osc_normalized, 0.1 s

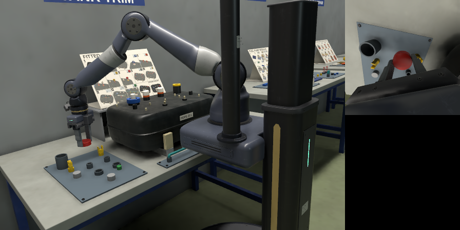R 506 380 79, 0 0 -100, 47 -88 0, 49. Base. Camera -521 791 447, 73 -64 -26, -67 -74 -7

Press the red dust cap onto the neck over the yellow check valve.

[0.001, -0.052, 0.134, 0.001, -0.002, -0.032, 0.30, 0.000, 0.000, 0.000]
